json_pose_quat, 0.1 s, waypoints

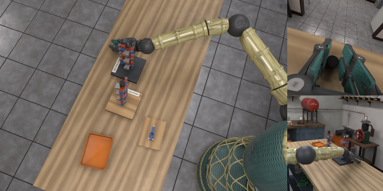R 1095 -310 32, 87 -1 -49, -1 -100 1, 25. Camera 689 436 1364, 9 -36 -93, -94 -35 4
{"arm": {"position": [1.095, -0.310, 0.032], "rotation": [0.004, 0.865, -0.002, 0.503], "gripper": 0.025}}

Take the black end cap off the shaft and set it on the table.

{"arm": {"position": [1.095, -0.311, 0.032], "rotation": [0.007, 0.867, -0.006, 0.499], "gripper": 0.046}}
